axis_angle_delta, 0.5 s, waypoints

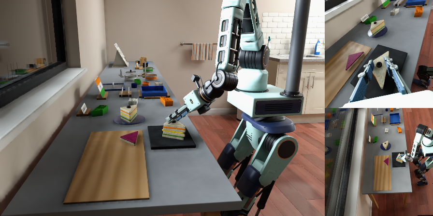R 403 115 929, 47 -61 -63, -79 -61 0, 38. Base. Camera 617 1177 1270, -15 -95 -27, -99 15 0

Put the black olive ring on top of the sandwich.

position: -2.2 2.9 7.8; rotation: -0.73 -0.67 0.12 0.5; gripper: 5.5
